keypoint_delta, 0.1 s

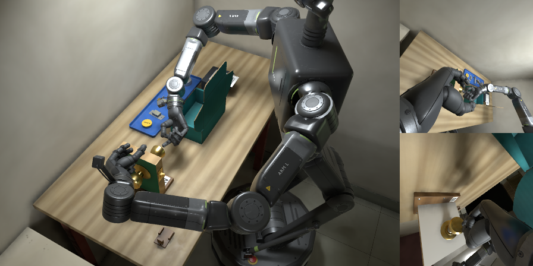R -128 1004 871, -47 0 -88, 63 71 -33, 0, tips 23 47 82, 17 52 126, 6 44 76, -10 40 68, -22 38 63. L -184 800 672, 48 10 87, 78 -50 -37, 45, tips 15 -17 124, 23 -77 126, 6 -77 126, -10 -40 66, -22 -39 60. Base. Camera 1939, 0 74 68, 100 0 0

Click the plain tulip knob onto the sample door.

R497497501504507497505507499t498498498i500498500m500500499r500500499l500501498 L500500500503498498496503501t500500500i500499500m500500500r500500500l500500500
